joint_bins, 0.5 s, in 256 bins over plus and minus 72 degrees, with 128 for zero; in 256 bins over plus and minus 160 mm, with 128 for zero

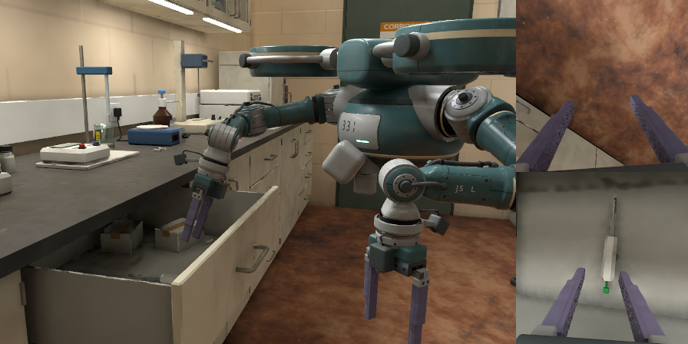R joints 79 34 -87 86 63 -76 -76, 461 -163 819, 33 -5 -94, -71 -67 -22, 48. L joints 43 63 -50 108 70 -92 37, 308 290 786, 0 0 -100, 0 100 0, 80. Torso joints 475. Camera 802 730 1152, -49 -85 -20, -87 50 1

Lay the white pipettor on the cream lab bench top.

121 116 123 109 123 131 126 152 128 128 128 128 128 128 128 255 128
